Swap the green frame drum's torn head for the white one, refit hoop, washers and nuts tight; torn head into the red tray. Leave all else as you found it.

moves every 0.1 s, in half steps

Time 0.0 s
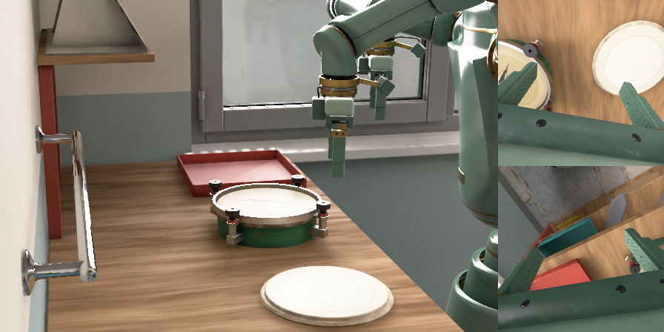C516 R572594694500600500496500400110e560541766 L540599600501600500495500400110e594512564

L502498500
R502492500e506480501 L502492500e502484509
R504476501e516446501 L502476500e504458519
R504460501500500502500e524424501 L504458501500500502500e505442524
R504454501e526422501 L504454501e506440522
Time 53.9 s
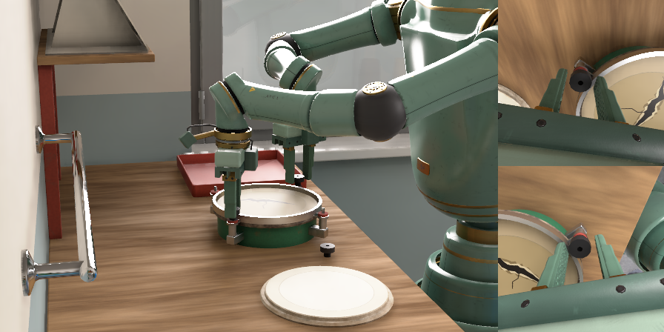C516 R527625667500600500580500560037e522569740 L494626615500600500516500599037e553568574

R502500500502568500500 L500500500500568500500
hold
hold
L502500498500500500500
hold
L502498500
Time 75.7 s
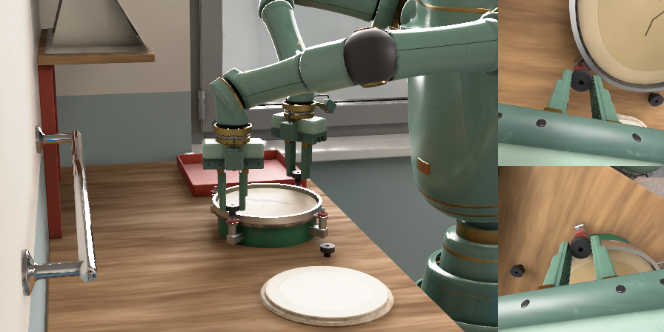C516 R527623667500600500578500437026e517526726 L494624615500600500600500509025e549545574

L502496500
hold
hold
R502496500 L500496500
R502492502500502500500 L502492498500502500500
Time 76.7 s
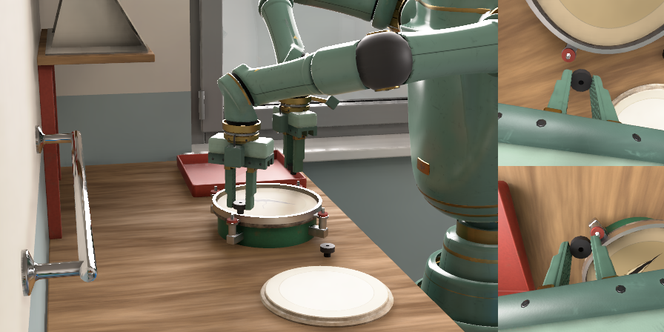C516 R524621675500600500538500407026e518526734 L498621608499600500590501457025e552546566

R485502550500598500500 L529500451498600500500
R486508544500600500500 L528506457498602500500
R488516536502600500500e507522541 L524516465498600498500
R492530525502600500500e503532525 L516530475498600498500
R497542514500600502500e499544514 L509544488498598500500
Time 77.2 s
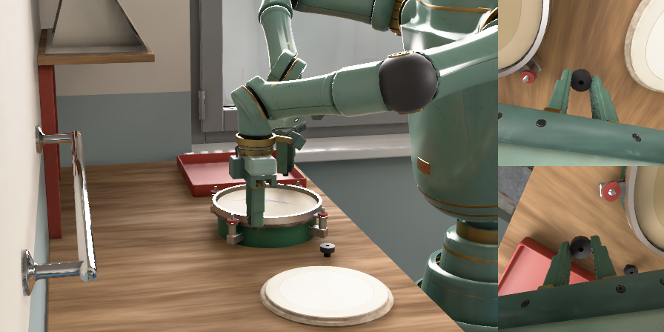C516 R521626684500600500445500416026e520533747 L504626598500600500516500401025e560552556

R498550508500602502500 L504552493500598500500
R499550504500598500500 L501552496500596500500
R500548502500586500500 L502550498500584502500
R502542502500568502500 L502542500500566502500e503524507
R502530502500542502500 L500530498500540502500
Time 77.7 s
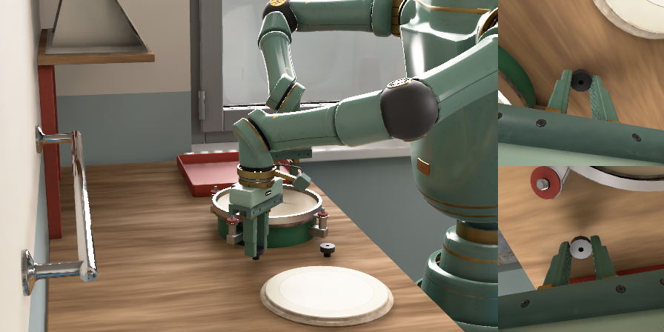C516 R521639685500600500402500479026e520547748 L505639597500600500444500417025e561563557

R502516502500518500500 L500516498500518500500
R500506500500506500500 L502506500
hold
hold
hold
R502500500500500500513 L500500500500500500515
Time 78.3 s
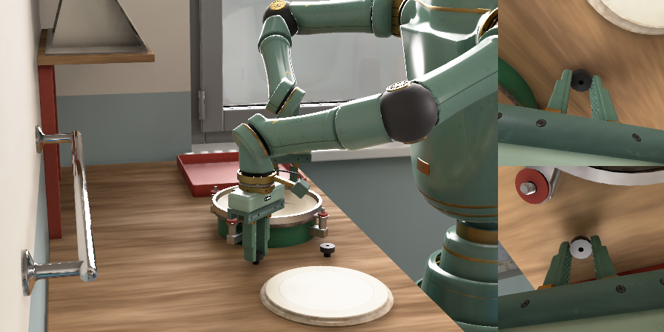C516 R521640685500600500401500484026e520549748 L505641597500600500440500420025e561564558

hold
hold
L502498500
R500494500 L502494500
R500486500500502500500 L502486500
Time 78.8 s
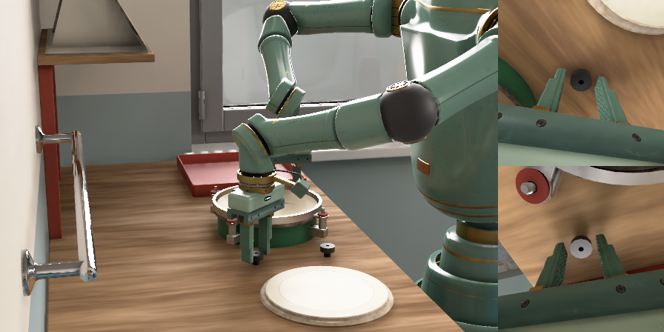C516 R521640685500600500401500484039e520549748 L505641597500600500440500420040e561564558

R500468498500516500500 L502468500
R498448498500538502500 L504446501500498502500
R493434494500562500497 L509432506500498500497
R482430488500586500500 L515430514500496500500
R468444476502598500500 L530442523
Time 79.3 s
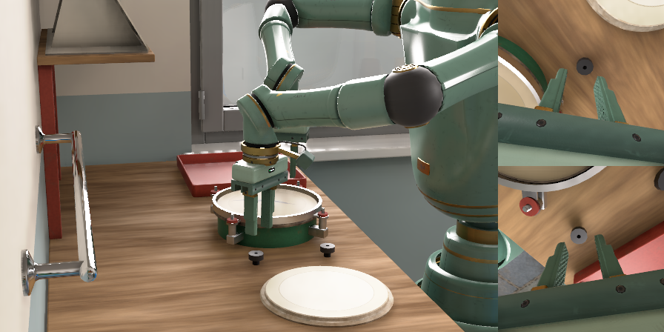C516 R518626684500600500405500530036e521544752 L507626599499600500442500419037e562556554

R451466462502602500500 L545464537498496498500
R437482451500602500500 L557482548
R430492447500602500500e484514445 L562492553500496500500
R425494444500604502497 L567498556500496500496
R423494444500604502500 L569498557
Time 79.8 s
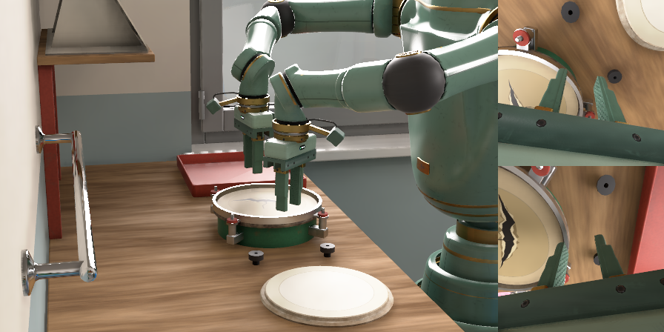C516 R501620671501600500473500596035e518547739 L522621612499600499444499417037e562551553

R428498447500600502497 L565498556502498498495
R429498449502596502500 L563500555502496498500
R444498459501578504500 L552500543
R460500470499554504500 L537500529
R477500485500530502500 L521500517
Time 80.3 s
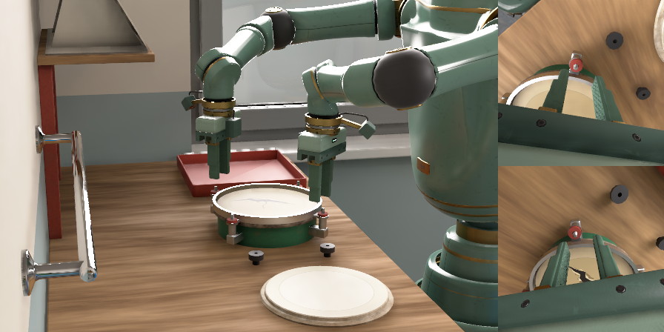C516 R485620658501600500549499587032e516552723 L536621624499600500446500416032e559551557

R491500494 L508500508
hold
R500500500500500502500
L502500500500498500500
hold
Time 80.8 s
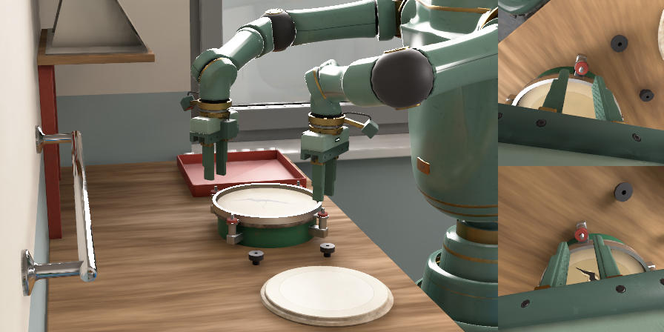C516 R484620657500600500554500584032e516552721 L537621625500600500446500416032e559551557

R502498500
R502502500 L500502500
R502508500 L500506500
R502516500 L500514500
R500524500 L500524498
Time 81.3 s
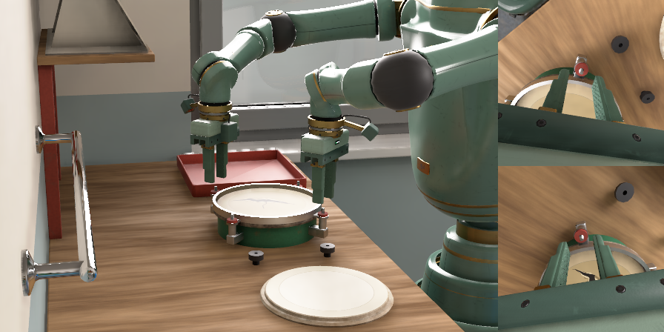C516 R484622657500600500553500584032e516553721 L537623625500600500447500415032e559552558

R502528500 L500528498
R502526500 L502528500
R502520502 L502522500
R502514502 L500512500
R500506500 L500506500
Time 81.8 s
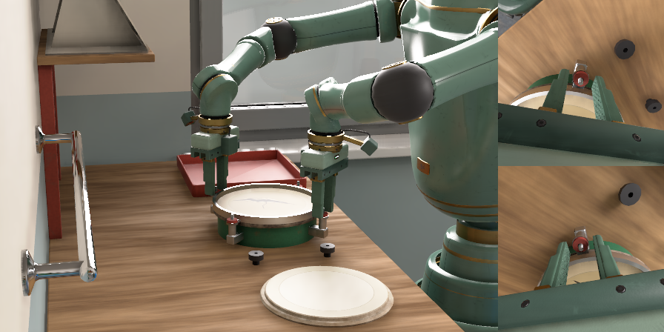C516 R484629658500600500553500584032e517557721 L537630624500600500447500415032e559556558

hold
hold
L502498500
hold
R502500500500500500483 L500498500500500500483
hold
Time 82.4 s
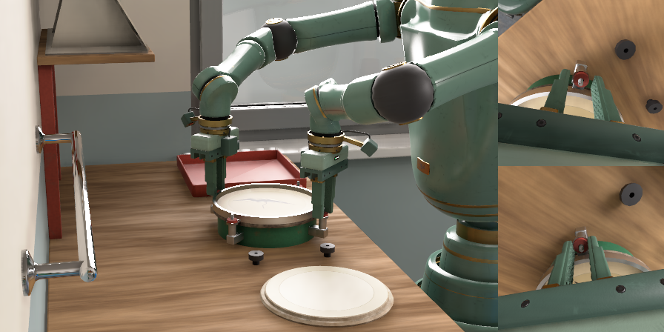C516 R484629657500600500553500585019e517557720 L537630624500600500447500415030e559557558

hold
R500500500500500500494
R500496500 L502496500
R500492500 L502492500500500500494
R500486500 L500486500
R502478500 L502480500
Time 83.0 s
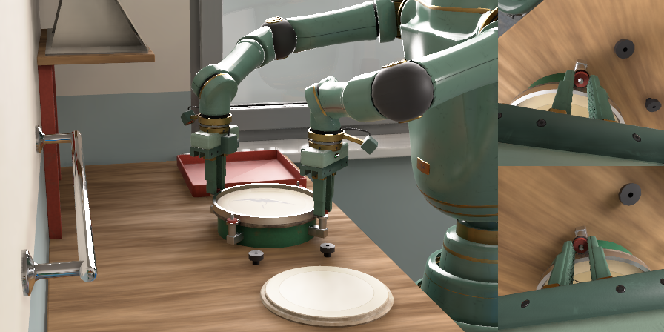C516 R484627657500600500553500585019e517556720 L537628624500600500447500415019e559555558

R502478500 L502478500
R502482500 L500482500
R500488500 L500490500
hold
hold
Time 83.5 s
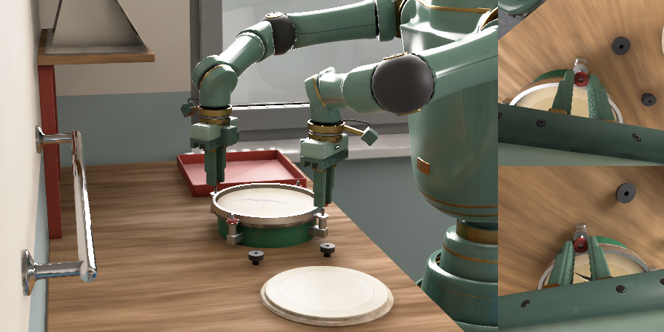C516 R484624657500600500553500585019e516554721 L537625624500600500447500415019e559553558

hold
hold
R490498508 L513496495
R476498517 L525496487
R459506526 L538504478
R450518532500500502500 L545516475
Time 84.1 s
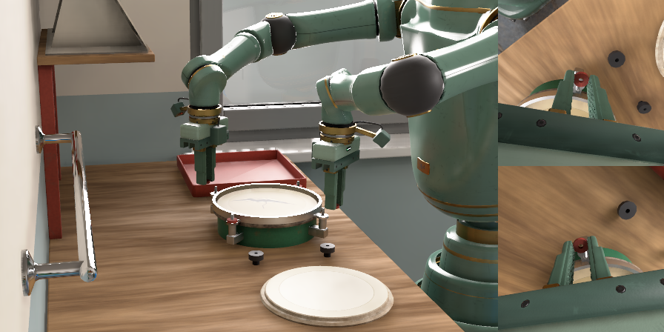C516 R479624661501600500553500585019e516554721 L542625622500600500447500415019e562553554

R461540526 L537542480
R476558517 L523564487
R488568509 L512570492
R495562503 L507564497
R500542502 L502544500
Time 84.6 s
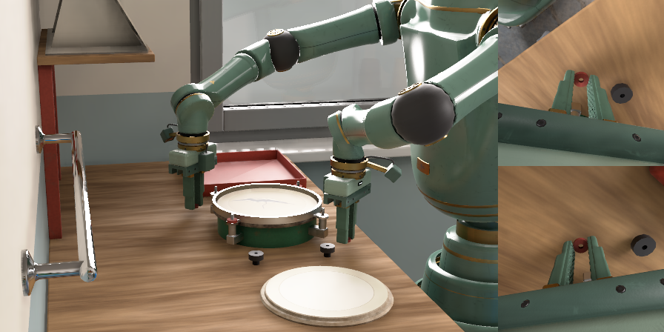C516 R472639665500600500554500584019e518563717 L548640618500600500447500415019e566563552

R500522500 L502524500
R500508500 L502510500
L500502500
hold
hold
R502500500500500500513 L500500500500500500513
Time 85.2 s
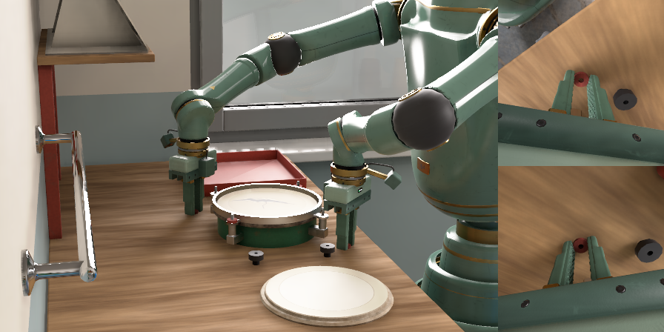C516 R472642665500600500553500584019e519565716 L548644618500600500447500415019e567566553

hold
R500498500
hold
R500494500500498500500 L502494500500502500500
R502484500500496500500 L502484500
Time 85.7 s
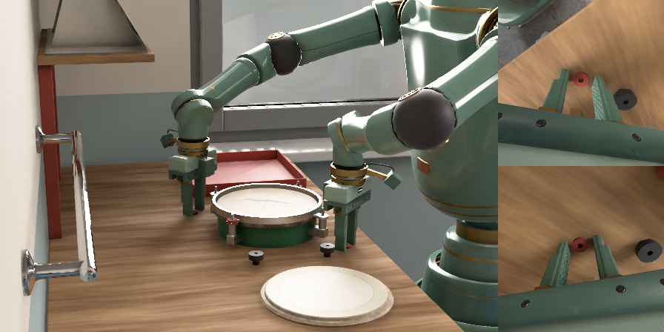C516 R472642665500600500553500585032e519564716 L548643618500600500446500416032e567565552

R504466501500488500500 L498466500500512500500
R506444501500476500500 L498442500500526500500
R513430499500462500500 L490426500498542500500
R525424499500446498500 L478420499498556500500
R547436502500436498500 L457432499498566500500
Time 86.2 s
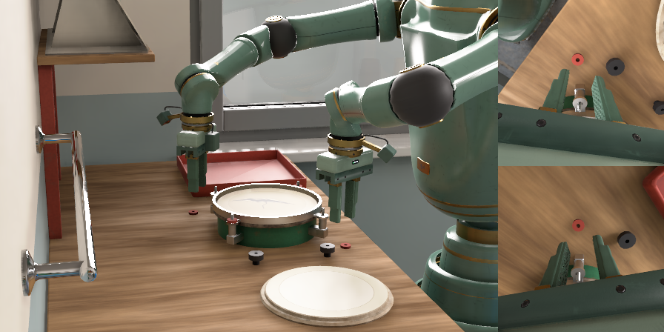C516 R475627665500600500526500597032e516554722 L545628618500600500423500436032e565555551

R575458503500432498500 L429456496500570500500
R598478504500428498500 L409478494500570500500
R612490505500426498500 L395490493498572500500
R616496504500428498500 L391496494498572500500
R616498504500428498500 L389498493500572502500
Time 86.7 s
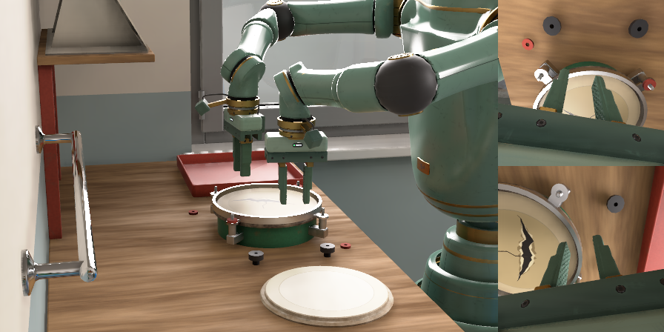C516 R501621666499600500459500591032e517547735 L520621617501600500400501499032e559553558

R614498503500428498500 L391500492500568502500
R610498504500432498500 L399500492500564502500
R590498502500444498500 L417500494500554502500
R561500502501462496500 L444500495499536504500
R535500500501478496500 L470502497499520504500
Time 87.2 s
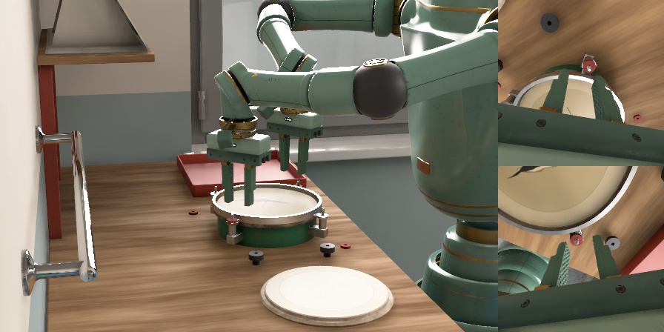C516 R526620667499600500417499556032e517545737 L496621615501600500414501550032e552558571

R515500499 L488502499500508502500
hold
R502500500
hold
R502502500 L500502500
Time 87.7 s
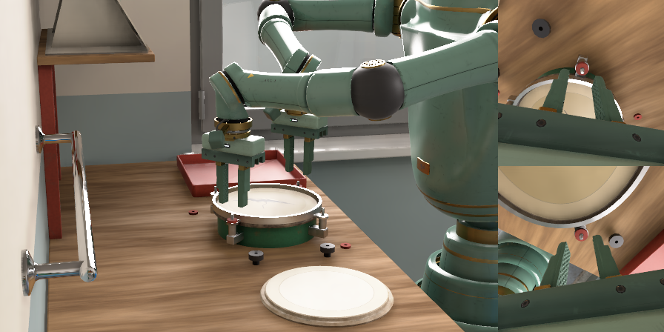C516 R527620667500600500415500553032e517545736 L494621615500600500415500553032e551558572

R502508500 L500506500
R502516500 L500514502
R502524500 L500524502
R500528502 L500528500
R500528502 L500528500
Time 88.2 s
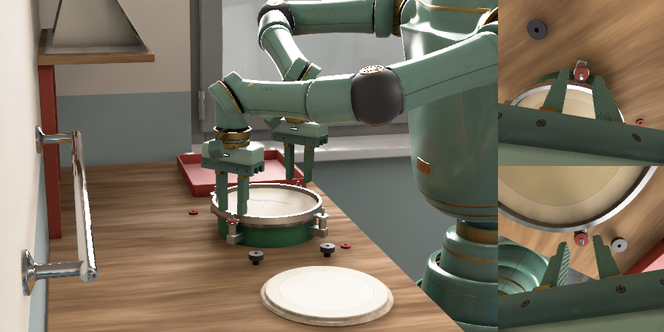C516 R528625667500600500415500553032e517548736 L494626615500600500415500553032e551561573

R502522500 L500520502500500502500
R502514500500500502500 L500512500
L500506500
hold
R500500500
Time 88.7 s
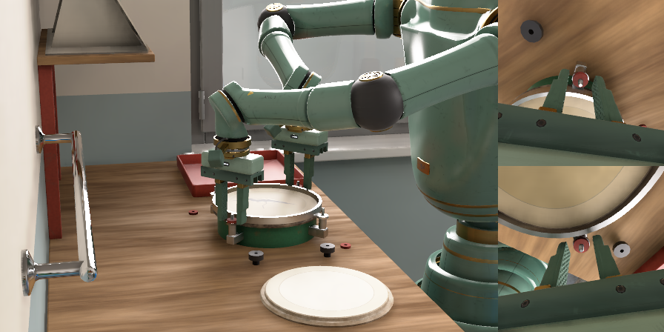C516 R527629668500600500415500553032e517550736 L493630615500600500415500553032e552563574

hold
hold
R502498500500500500483 L502498500500500500483
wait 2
R500500500
R500498500 L500496500
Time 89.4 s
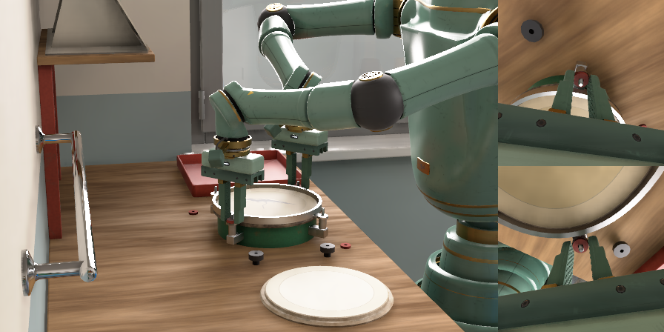C516 R528629668500600500415500553021e517550736 L493630615500600500415500553019e552563574

R500492500 L500492500500500500494
R502484500500500500490 L500486500
R502480500500500500495 L500478498
R502478500 L502476498
R502482500 L502482500
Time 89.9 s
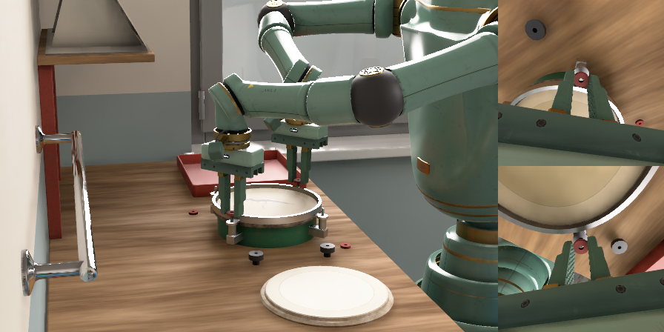C516 R527625668500600500415500553018e517548736 L493626615500600500415500553019e552561573

R502490500 L500490502
R500496500
L502498500
hold
hold
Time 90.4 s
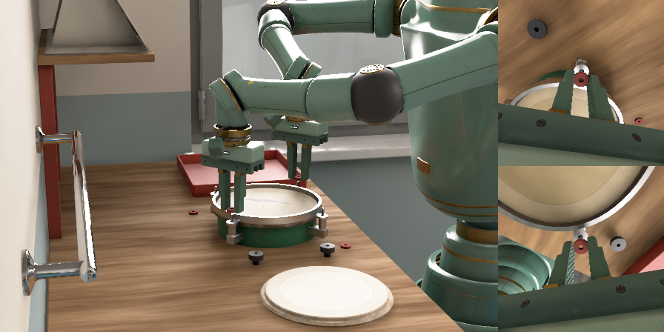C516 R528624668500600500415500553018e517547736 L493625615500600500415500553019e551560573

R503498505 L501496486
R508496510 L499494469
R513496517 L500494447
R517496526 L501496424
R520498531 L499498412
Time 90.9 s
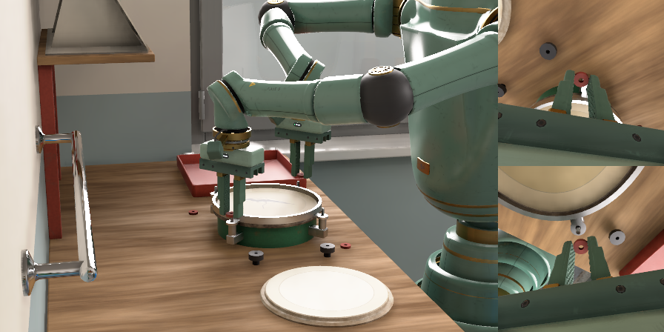C516 R529624671499600500415500553018e518546740 L493624606500600500415500553019e555560566

R522502532 L500500410
R518512529 L501510416
R515524524 L499526430
R511546517 L498548452
R508564510 L500564473
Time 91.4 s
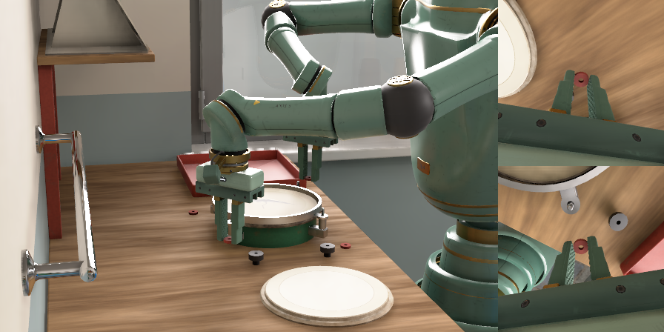C516 R534629678500600500415500553018e520550745 L493630583500600500415500553019e560563559

R505566505 L501570488
R501556504500500500500 L501560494
R502538502 L500540498
R502520500 L500520500
L502508500
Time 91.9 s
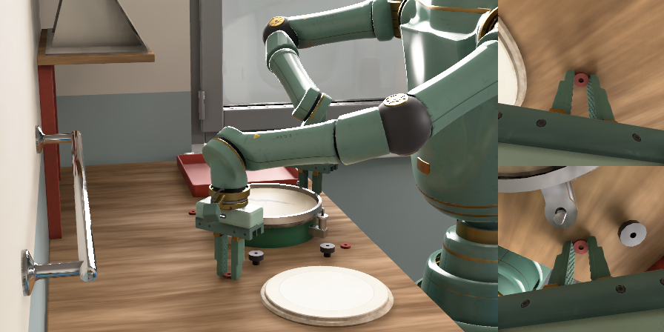C516 R534643679500600500415500553018e520558744 L493643581500600500415500553019e560570563

R500500500
hold
hold
R500498500500500500513 L500498500500500500513
hold
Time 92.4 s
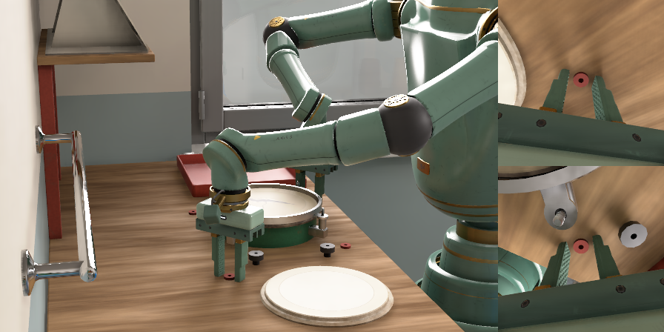C516 R534643679500600500415500553031e520558744 L493644581500600500415500553032e561570563

hold
R502500500
R502496500500502500500 L500494500
R502488500500504500500 L502486500
R500470500500516500505 L502470502500498500500
R500452500500536500500 L503452503500496500500
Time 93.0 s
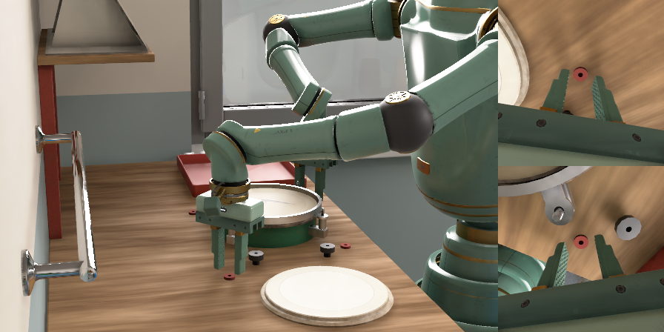C516 R534638679500600500421500561036e520557745 L493639582500600500415500553032e561569561

R498438502500558500509e500476516 L507436506500492500500
R493428503500580500500 L510424510500490500500
R486432507500590500507 L517430522500490500497
R477448511502590500500 L530448540500488498500e504466482
R465466517502582500506 L547470556500486498500
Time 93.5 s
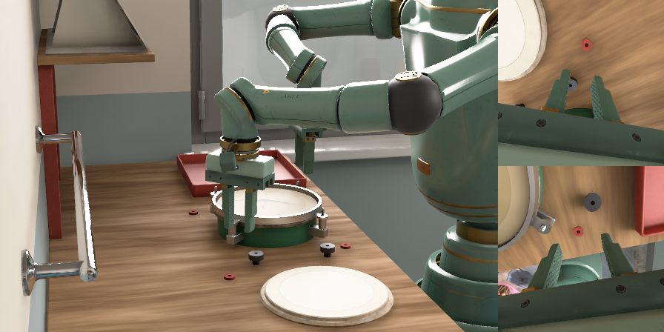C516 R530622681500600500486500599058e522552751 L498622588499600500410499544029e562560555

R454480520500576500500 L557486572500486500500
R450488522500572500506 L563496582500486500500
R448490523500572500500 L567500585500486498500
R446490523500572500507 L569500585502486498497
R448490523502572500500 L569500585502486498500
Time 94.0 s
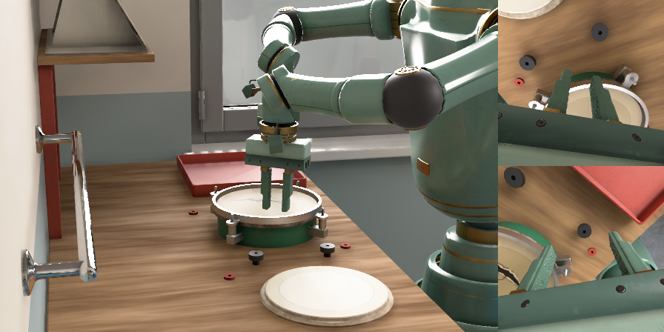C516 R515618687501600500554500584071e525554758 L516621611499600500405499531026e562558555

R448490523502572502506 L569500585500486498500
R448490523500570502500 L567500585500486498500
R450490521500568500506 L565500584500486498500
R450492521502566500500e502496502 L564502580500488498500
R459494517502552502500 L551502563502490498500
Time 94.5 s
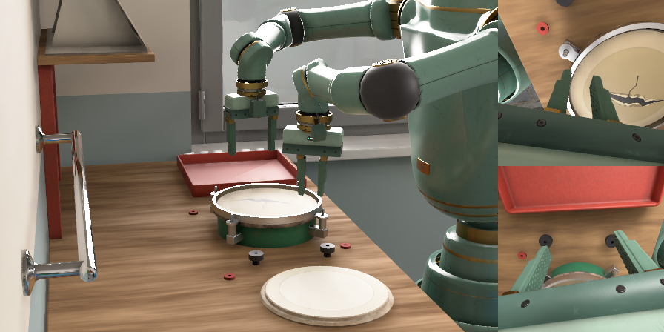C516 R502616692501600500592499539083e527555761 L532622631499600499402500520026e555557564

R473496510500536502500 L535500543502492500500
R487498505500520502500 L519500523
L508500510
L502500502500500498500
R502500500
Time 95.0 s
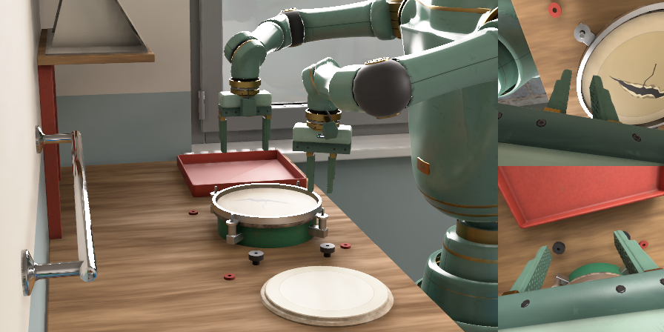C516 R498616694500600500598500522083e527555761 L537622637500600500401500516026e553556568

hold
hold
L502504498
L502510498
L502518500500502500500
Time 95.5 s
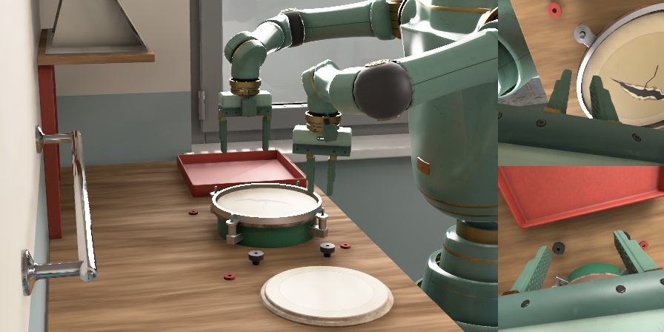C516 R499616694500600500598500522083e527555761 L537624637500600500401500516026e553557567

L502524500
L502524498
L500520498
L500514500
L502508500
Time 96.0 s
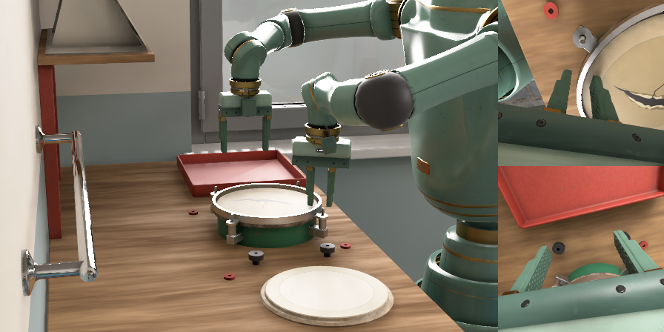C516 R498616694500600500598500522083e527555761 L537629637500600500401500517026e554561568

L502504500
hold
hold
L500498500500500500474
hold
hold
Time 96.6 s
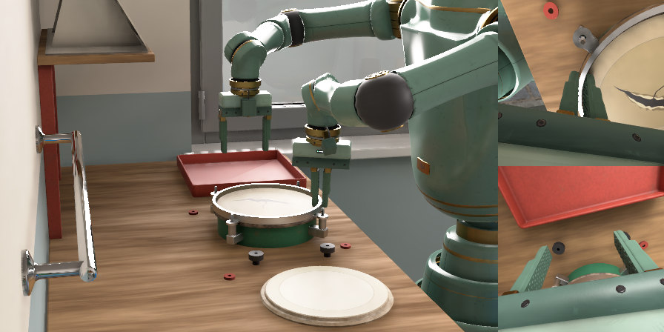C516 R498616694500600500598500522083e527555761 L537629637500600500401500517005e554562568

hold
hold
L500496500502500502500
L500492500501500504500
L500486500
L500480500501500504500
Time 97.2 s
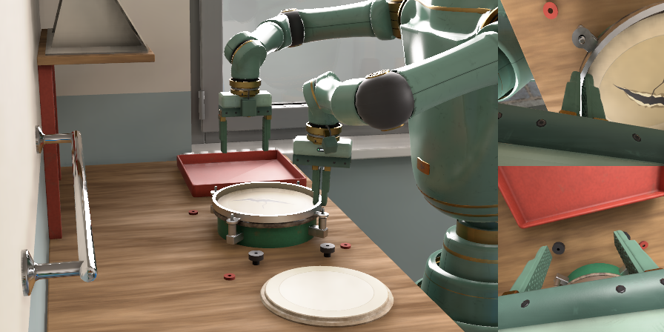C516 R498616694500600500598500522083e527555761 L537628637499600500402499518005e554561567

L500474500501500504500
L500468500
L500470500500500502500
L502478500
L502488500
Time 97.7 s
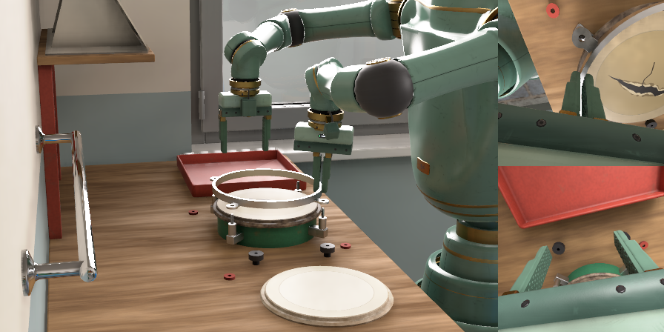C516 R498616694500600500598500522083e527555761 L537621637497600500402497517005e553556567

hold
hold
L500498500
hold
L493498496
L480498489
